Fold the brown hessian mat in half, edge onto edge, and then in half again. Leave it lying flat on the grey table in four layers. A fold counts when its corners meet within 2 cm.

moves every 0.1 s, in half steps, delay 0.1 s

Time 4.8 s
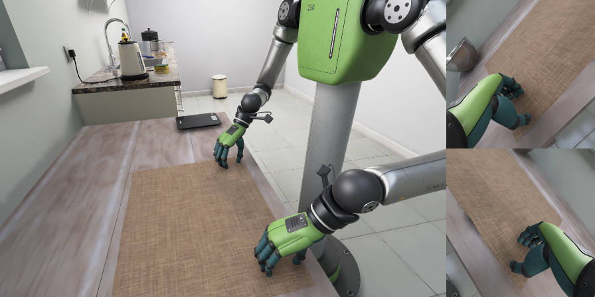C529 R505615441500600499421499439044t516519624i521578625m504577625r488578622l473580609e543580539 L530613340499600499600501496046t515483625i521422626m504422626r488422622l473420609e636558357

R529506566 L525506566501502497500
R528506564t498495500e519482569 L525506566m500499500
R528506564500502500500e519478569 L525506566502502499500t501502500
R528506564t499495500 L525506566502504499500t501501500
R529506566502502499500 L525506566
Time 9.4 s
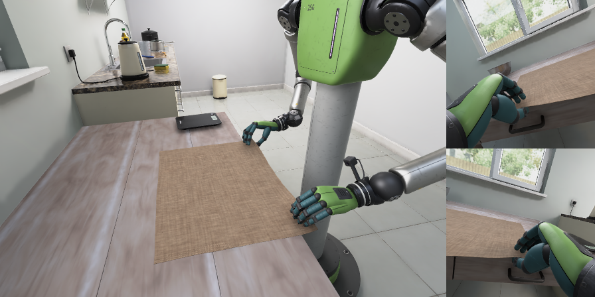C529 R524615474444570456419442510008t515531624i521554626m504555626r488569622l472559610e600565567 L547614372433574507571562533011t515466625i521439625m504441625r488444622l472442609e668551375

R502496499t500504500i500494499m500495500l500494500 L503496501t500495500i500504500m500504500r500506500l500505500
R503496501t500505500i500494498m500494500l500494500 L504496501t500495500i500504500m500504500r500506500l500505500
R502494499t500506500m500494500l500494500 L504494501500498500500t500495500i500504500m500505500r500506500l500505500
R492484496501496497500l500494500 L504484501501496497500t500495500i500504500m500505500r500505499l500505500
R483472493503490495500t500506499m500496499 L504472501503494495500t500494500i500504500m500505500
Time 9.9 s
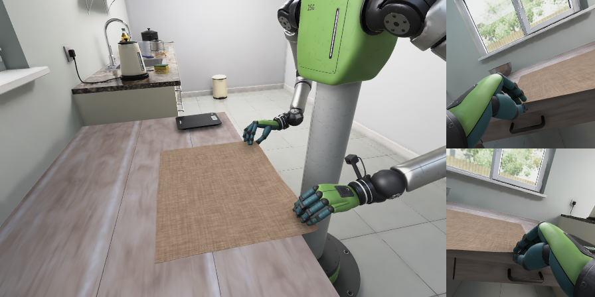C529 R524613473446571455418443507000t515536625i521549625m504548626r488569622l472550610e600565568 L548611372434574506571561535000t515460625i521445625m504447625r487452622l472450609e671550377

R468454491502484493500t500508499m500498499 L504454501503492491500t500494500i500505500m500505500
R458440486503480491500t500508499 L503436501503490489500t500494499i500505500m500505500r500501500
R448430481504480486500t500508498i499498500m500498499r500499500e446506521 L497426499503490489500t500494499i500507499m500505500e497564679
R442428474503480484500t501514495i499494498m500495498r500498499e392512529 L489428493504492486500t500496498i500506498m500502499e458566649
R433428466505478484500t502520492i499490496m501493497r500497499e348514528 L478430484507494481500t500488496i500507497m501503498e437564588
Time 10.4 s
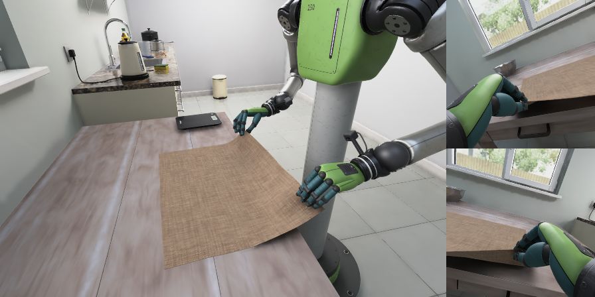C529 R510595468463578449413452490000t515538625i521550626m504548626r488567621l472549610e586566574 L548594371442582504575551543000t516461626i521449626m504451626r487453622l472451609e671563414

R431432465507478481500t502521492i499489496 L467432481508494479500t501478493i499511496m501506497e429558516
R426436462508478479500 L454434474510496478500t502474491i499512495m501507497e415558461
R420440464510480478500 L441436470509500476500e397558423
R417450467511484476500r500499500 L424448471511506474500t501475491e376548390
R416462472511488474500 L410462471510510472500
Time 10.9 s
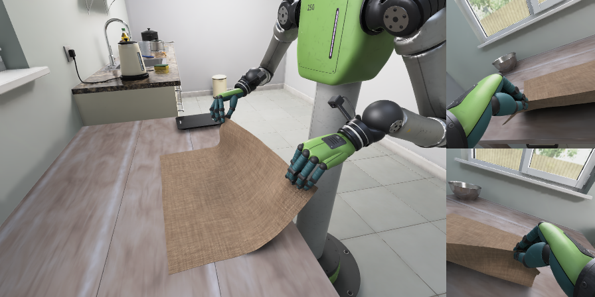C529 R490580458488587452408472472000t515539625i521549625m505548626r488565621l472549610e541564571 L533578364462592512584529547000t517458626i524448626m504452626r487453622l472451609e646578402

R418478479510492472500 L399478473510514472500
R424492486510496472500 L394492474510518472500
R431504492509498474500r500499500 L392504477511520474500
R431512494509500476500 L393510479509520474500
R432526492509500476500 L395524480509520474500
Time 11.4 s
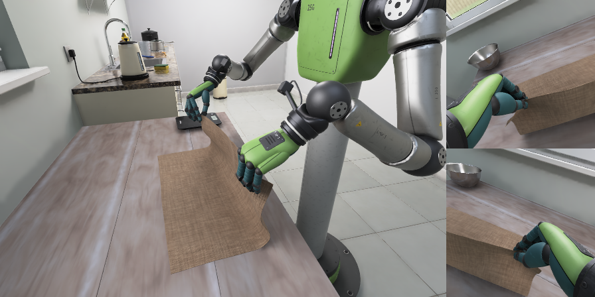C529 R470580455512591461405499468000t515539625i521550625m505548627r488564621l472549610e519558562 L505578358490596525594501533000t517457626i524448626m504452626r487453622l472451609e608575373

R432542490509496474500 L400540481509518474500
R438556488507494477500 L417554482507514477500
R443566486506492479500r500499500 L435566485506510479500
R459560488505494484500 L455562489505506484500
R472544492505496488500 L469546493503502489500
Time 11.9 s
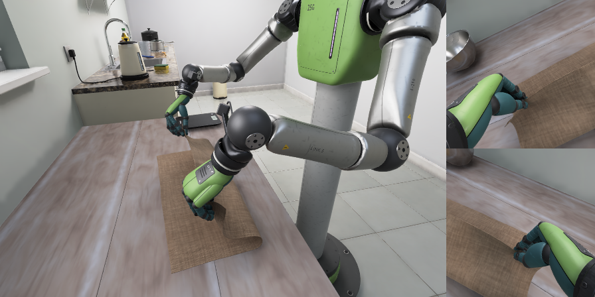C529 R456595452533589468409520463000t515539625i521550625m505548627r488563621l472549610e511557549 L487593353513594533595479522000t517457626i524447626m504452626r487453622l472451609e582565368

R484526497 L484526497501502496500
hold
R498500501500500500500
hold
R500500500 L498502501
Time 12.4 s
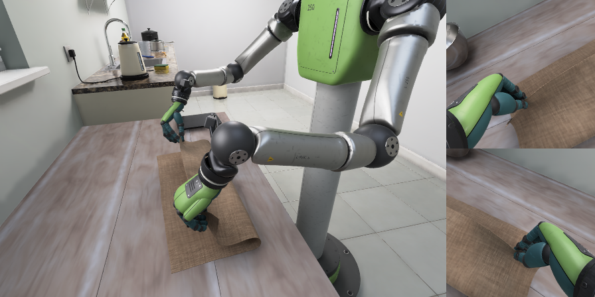C529 R455597452534589469410522462000t515539625i521550625m505548627r488563621l472549610e510557547 L486595353514593533595478522000t517457626i524447626m504452626r487453622l472451609e580564368

hold
hold
R497500499 L500500500499500498500
R491506497 L493506498
R482514495501498497500 L484512495501500497500
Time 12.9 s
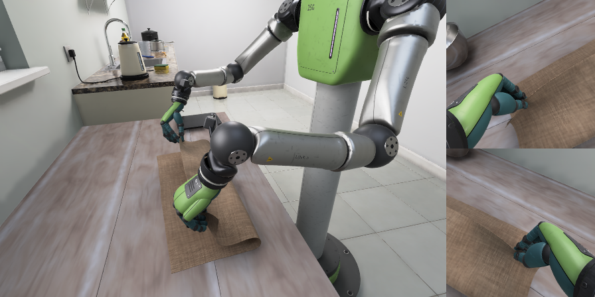C529 R454597452534589469410522462000t515539625i521550625m505548627r488563621l472549610e509558546 L485596353515593532595477522000t517457626i524447626m504452626r487453622l472451609e579564368

R472520492 L477520493501500496500
R467524489501496496500 L470522490501500496500
R467524489503496495500 L472524490501500496500
R470524490501498496500 L472522492501500496500
R474520491 L477520493
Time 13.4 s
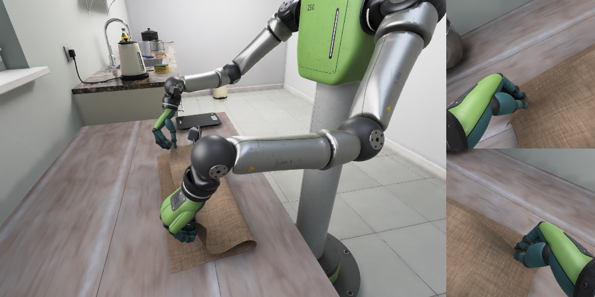C529 R446604449539587471412526460000t515539625i521550625m505548627r488563621l472549610e506557538 L478602351519592534594473521000t517457626i524447626m504452626r487453622l472451609e570559369

R477518494502500499500 L479518494499500498500
R482516495502500499500 L484518495
R486514496 L488514495
R493508498 L495506497
L497502499
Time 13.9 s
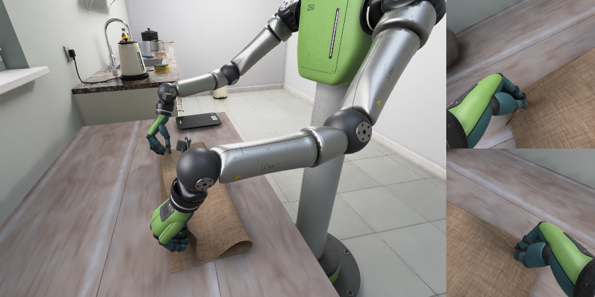C529 R442608448540587472412527460000t515539625i521550625m505548627r488563621l472549610e504556533 L474606349520592534594472521000t517457626i524447626m504452626r487453622l472451609e565556370

hold
L500500500
hold
Rt502519493m500494496l500501500 Lt500478492i496513495m500506497r500499500
R496498499t501507497i500502500m499505499r500506501l498508502 L497498499t499491497i498502499m499495500r499491502l498491502
R491494499t500484500i500522502m499524501r500512502l497525503 L493494498t498517500i500482501m499476502r498473503l498476503
R491492497t500469500i500532501m500532500r500523501l500535500 L489492497t499533500i500473500m500467501r500466501l501468501
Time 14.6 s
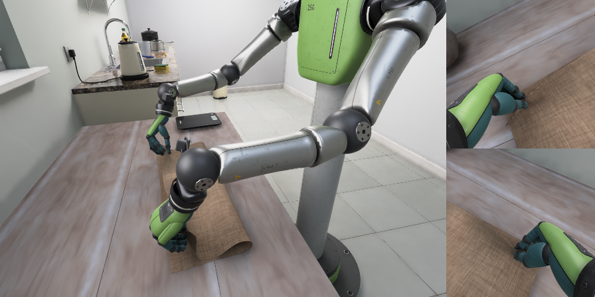C529 R441607448539587472412527460000t515539625i521551626m504551626r488566621l471553611e504556532 L474606349520592534594472521000t516456625i522445627m504450626r487449623l471447611e564555370

R490488495501500502500t501467500i499534498m500531499r500519500l502527499 L489488497t500537499i499468498m501468499r501470499l501472499
R488480495503500503500t500478499i499521498r500513499l502516497 L489480497497500503500t500526498i498480498m501482498r502483497
R488472495506500506500t500491499m500510499l502509498 L489472497495500504500i499490498m500491498r501491498l501490497
R498462492507498510500 L493462504491502505500
R514458490509494516500m500502500 L502458514488508508500t500501500i500499500
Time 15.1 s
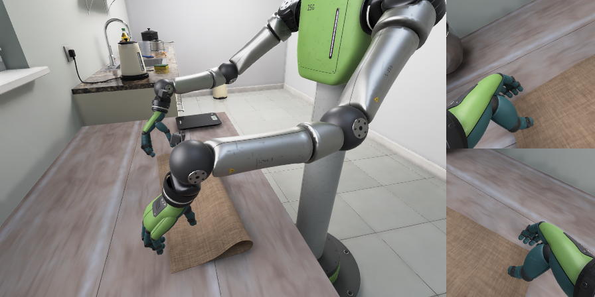C529 R439601446535590475411524461066t515506624i521587626m504587625r488588622l472589609e501554531 L470599349518594530594475522065t515493624i521413625m504413625r488413622l472414610e563554369

R543472489508484519500 L527474533489518512500
R571492484508474519500 L549492550490526514500
R583502485506470519500e516510533 L560502559491530511500
R587504484506470519500 L563506560491532511500
R588506485505468517500 L565508561491534511500
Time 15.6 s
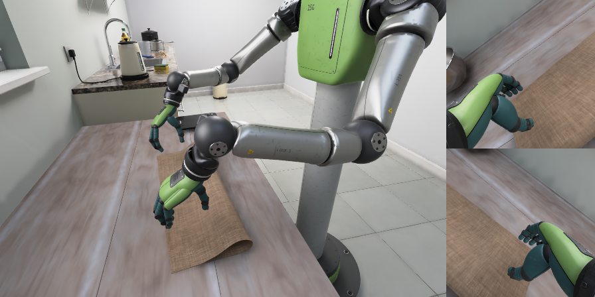C529 R453598443523596487417512445066t515506624i521587626m504587625r488588622l472590609e505556539 L481596359513598517599486504066t515494624i521413625m504413625r488412622l473414610e580566370

R588506485505468517500 L565506560491532511500
R586506486505468517500 L563506560493532511500e570528510
R586506486505470517500 L562506558493532511500
R579506486505472517500 L558508553493530511500
R574506488505474515500 L553506549493526511500
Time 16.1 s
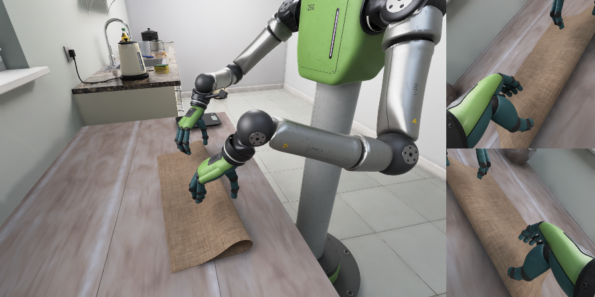C529 R477599440508600497436503424066t515506624i521587626m504587625r488588622l472590609e509559543 L498598375505600504597496474066t515494624i521413625m504413625r488412622l473414610e600573372

R554504492504480511500 L538504536494520508500
R536504495502486508500 L526504523497514503500
R518502497 L512502511
L506502505500502500500
hold
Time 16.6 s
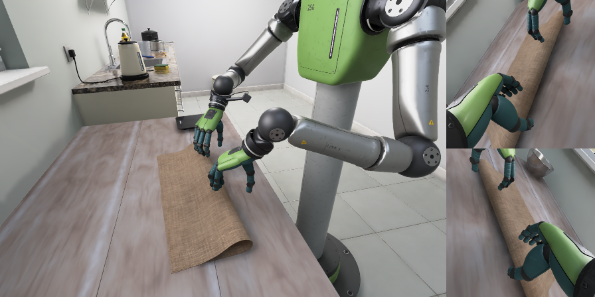C529 R487600438500600500446500416066t515506624i521587626m504587625r488588622l472590609e511560544 L505599382500600500592500462066t515494624i521413625m504413625r488412622l473414610e607574372

hold
R498514501 L500514500
R500530500 L500528500
R497540499 L498540501
R495544497 L496546499
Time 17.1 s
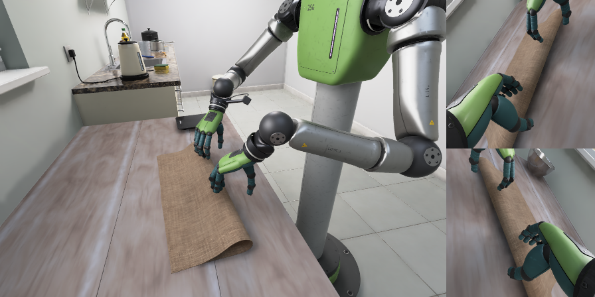C529 R487604438500600500446500416066t515506624i521587626m504587625r488588622l472590609e513562543 L505603382500600500592500462066t515494624i521413625m504413625r488412621l473414610e608574373

R489540497 L491540499
R485532498 L490532495
R492524515 L503524482
R503520537 L522518470
R510510553e510486551 L536508462
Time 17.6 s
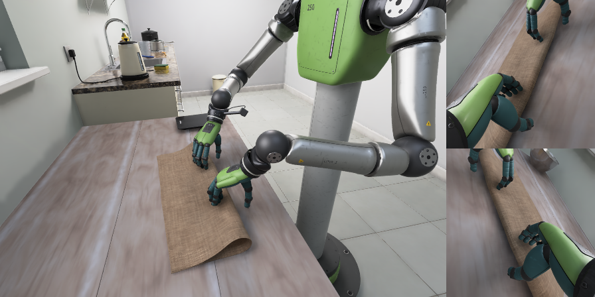C529 R485614440500600500446500416066t515506624i521587626m504587625r488588622l472590609e515563546 L505612380500600500592500462066t515494624i521413625m504413625r488412622l473414610e610575373

R511504562 L540504454e540492486
R502500568 L539502444
R491500572 L532500436
R483500572i501500499 L526500427
R479502574 L525502425
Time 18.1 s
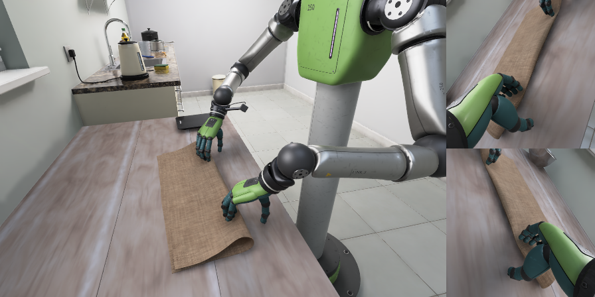C529 R484614460500600500446500416067t515506624i521587626m504588625r488588622l472590609e517555563 L515613363500600500592500461066t515494624i521413625m504413625r488412622l473414610e619571367

R475500575 L524502423
R476498572 L523498426
R480484563 L518484436
R482468550i499500501 L512468450
R478452536 L500456466500502500500
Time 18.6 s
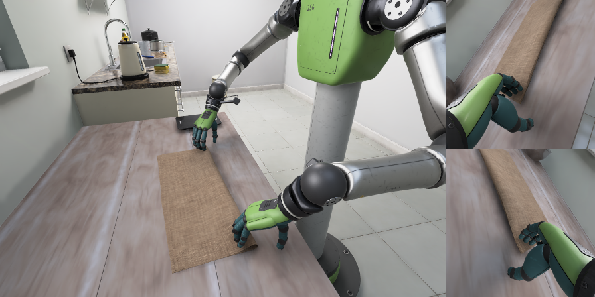C529 R479612477500600500446500416067t515506624i522587625m504588625r488588622l472590609e519543577 L521610346500600500592500461066t515494624i521413625m504413625r488412622l473414610e621565360

R472444530 L486454481500506500500
R453446531 L462472499500516500500
R436454537 L440492515500526500500
R424458540 L429502522500532500500
R423458541 L427502522500532500500
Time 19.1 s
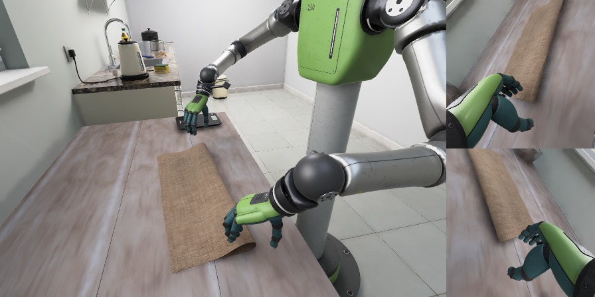C529 R464597487500600500446500416067t515506624i521588626m504588625r488588622l472590609e516532582 L509603345500600500584500445066t515494624i521413625m504413625r488412622l473414610e607562356

R423456541 L429502520500530500500
R424458538 L429502520500530500500
R430462536 L434502518500530500500
R437464534 L441502518498526501500
R451472526 L456502514498520501500
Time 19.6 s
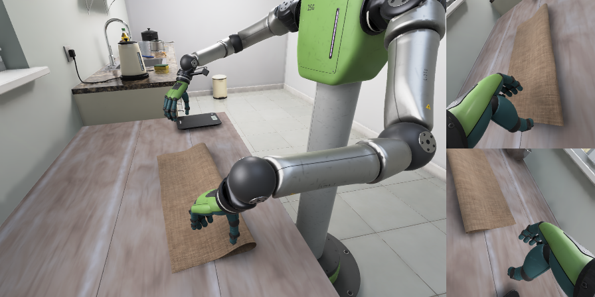C529 R444586498500600499446500416067t515506624i521588626m504588625r488588622l472590609e512527581 L491604350500600500566500425066t515494624i521413625m504413625r488412622l473414610e582557359

R469482516 L471500509500512500500
R485490507 L484500503500506500500
R494498502
hold
R500500500
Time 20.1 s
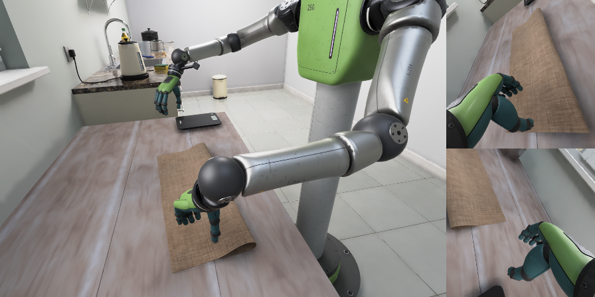C529 R440583500500600499446500416067t515506624i521588626m504588625r488588622l472590609e511527580 L487604351500600500561500421066t515494624i521413625m504413625r488412621l473414610e576555360

R501500497502500499500 L501500504
R499504490504500499500 L505498515500496500500
R497510478505502496500 L508496531500490500500
R497516463508502493500 L513494557500484500500
R496522447510502493500e466518450 L520492578500480500500
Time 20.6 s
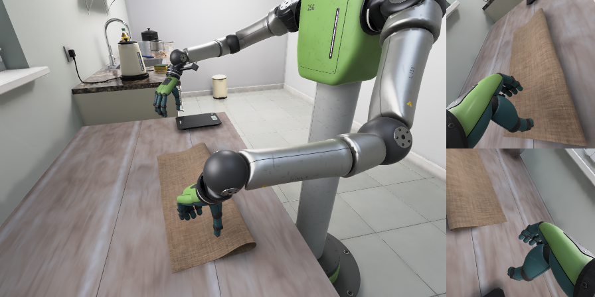C529 R440585495503600504446505416067t515506624i521587626m504588625r488588622l472590609e508529576 L489603359500600500566499425066t515494624i521413625m504413625r488412622l473414610e582559361

R494526435514504491500 L523492595500476500500
R493528431516504491500 L526490603501472502500e552546534
R493530429516504491500 L524488606503472501500
R493530429516504491500 L524488606502472499500
R492530427515504489500 L526488609500472500500
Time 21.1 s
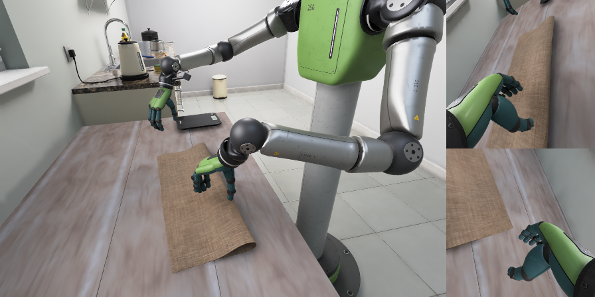C529 R438594475514597519444523421067t515506624i521587626m504588625r488588622l472590609e497535555 L496600389500600500584500446066t515494624i521413625m504413625r488412622l473414610e595571370

R493530429514504491500 L525488607500472500500
R492528433512504492500 L520492607502476499500
R493530444510504493500 L513494603502480499500
R494528462507502496500 L500500596500488500500e489526564
R495524476 L489506591
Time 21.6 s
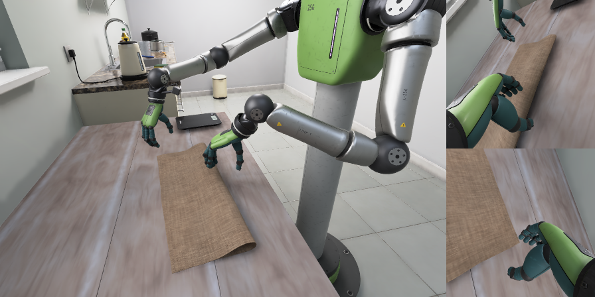C529 R437601461521594527443535425067t515506624i521587626m504588625r488588622l472590609e492538533 L499599415500600500593500462066t515494624i521413625m504413625r488412621l473414610e597579385

R493522483 L484508591
R495524483 L484508589e465500523
R495524485 L484510584e460490498
R496524487 L486512576e458486492
R497524490 L489516560e466488492
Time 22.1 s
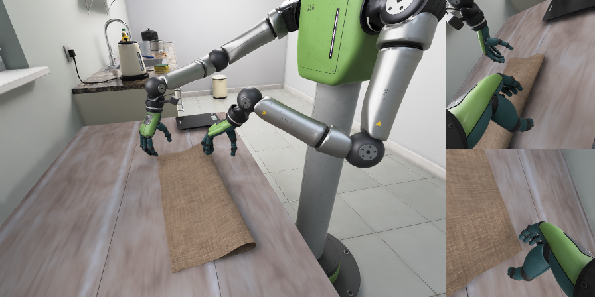C529 R436607457521594527443534425067t515506624i521587626m504588625r488588622l472590609e492540526 L494602438500600500593500462066t515494624i521413625m504413625r488412621l473414610e588579391

R498524494 L493520540e477490488
R499520498 L496522522e488492489
R500516500 L499518511e493494492
R500510500 L501510504e498498494
Le499498498
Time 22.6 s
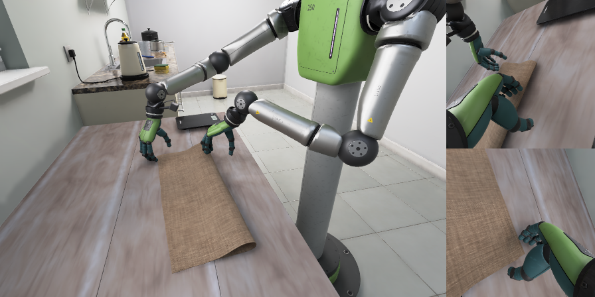C529 R435611456521594527443534425065t515506624i521585626m504587625r488588622l472590609e492542524 L494606444500600500593500462066t515494624i521413625m504413625r488412621l473414610e584577389

L498500501
R503508503i501503499
Ri501504499
hold
Rm500501500 L498506501
Ri500504500 L496516499
L495524497
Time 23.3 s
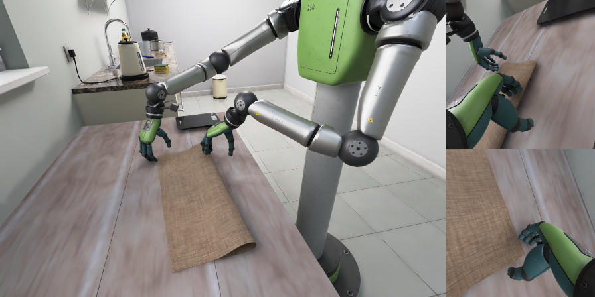C529 R435611456520594526443533425066t515506624i521586625m504587625r488588622l472590609e493542524 L493608444500600500592500462066t515494624i521413625m504413625r488412621l473414610e584577389

L492528496
Ri500504501m500501501 L489522497
L484512497
Ri500505501 L482504495
Ri500505500 L481502493
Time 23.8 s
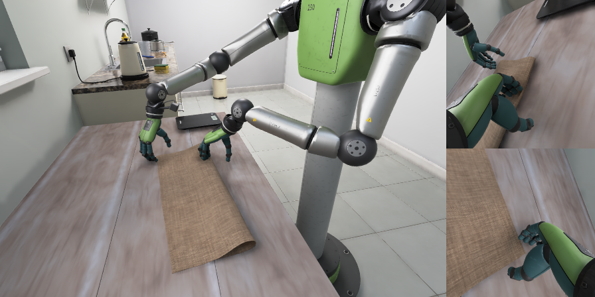C529 R435611456520594526443533425066t515506624i521586626m504587626r488588622l472590609e493542524 L490612443500600500592500462066t515494624i521413625m504413625r488412621l473414610e583577390

L488500495
Ri500506499 L495500497
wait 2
Ri500506500
L496502501
L493506498
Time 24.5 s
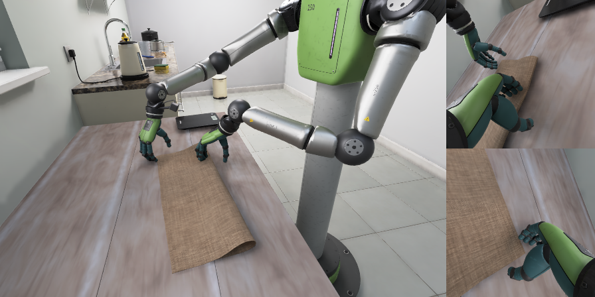C529 R435611456520594526443533425066t515506624i521587625m504587625r488588622l472590609e493542524 L488612443500600500592500462066t515494624i521413625m504413625r488412621l473414610e582576390

L489506497
Ri500506499m500501500 L486504496
L489500497
Ri500507499 L495500497
hold
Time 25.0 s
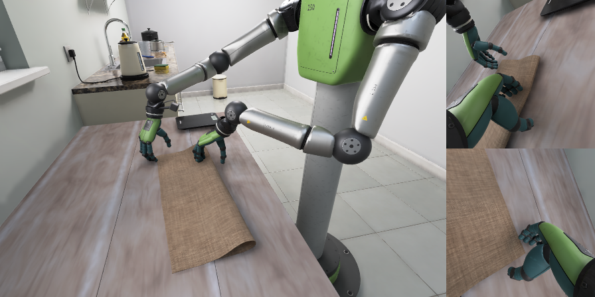C529 R435611456520594526443533425066t515506624i521587625m504587625r488588622l472590609e493542525 L485613442500600500592500462066t515494624i521413625m504413625r488412622l473414610e580576390

hold
hold
L500488500
L500476500
L503466503500496500500
L509466510500492500500
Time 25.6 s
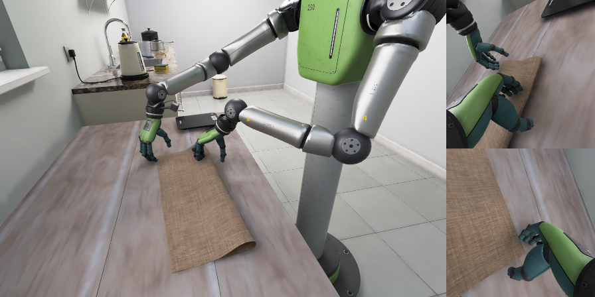C529 R435611456520594526443533425066t515506624i521587625m504588625r488588622l472590609e493542525 L486608442500600500593500463066t515494624i521413625m504413625r488412622l473414610e579575390

Ri500507500 L521476521500484500500
L532490528500476500500
Rm499500500 L537498532498472501500
L538500534500472500500
L534510529500476500500
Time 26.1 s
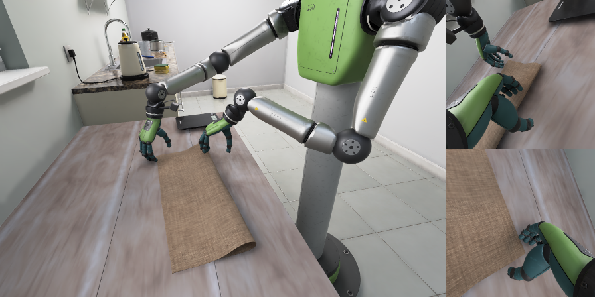C529 R435611456520594526443533425066t515506624i521587625m503588625r488588622l472590609e493542525 L494605449500600500599500484066t515494624i521413625m504413625r488412621l473414610e586580398

L527522521500482500500
Rm501500500 L516528512499490498500
L506526505
L501516502
hold
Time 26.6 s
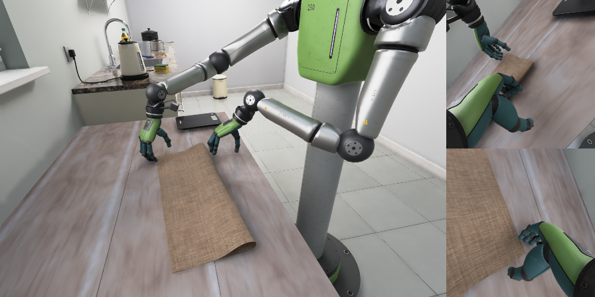C529 R435611456520594526443533425066t515506624i521587625m504588625r488588622l472590609e493542525 L498611453500600500600500493066t515494624i521413625m504413625r488412621l473414610e590582403

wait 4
L497500499
hold
hold
hold
L491502499
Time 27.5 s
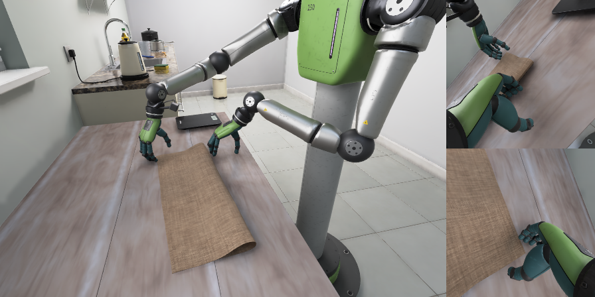C529 R435611456520594526443533425066t515506624i521587625m504588625r488588622l472590609e493542525 L498611452500600500600500493066t515494624i521413625m504413625r488412621l473414610e590582403

L484502495
L479500494
L479502494
L479502494e483494493
L481502493
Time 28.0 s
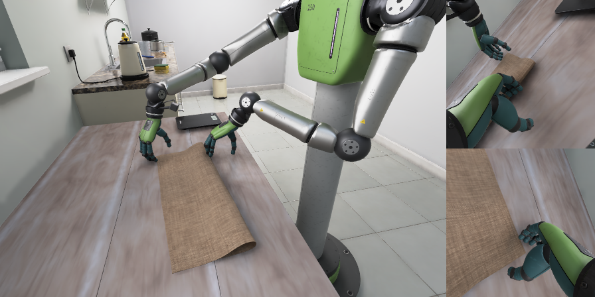C529 R435611456520594526443533425066t515506624i521587625m504588625r488588622l472590609e493542525 L494611451501600500600499493066t515494624i521413625m504413625r488412621l473414610e586581402

hold
hold
hold
L499500498
hold
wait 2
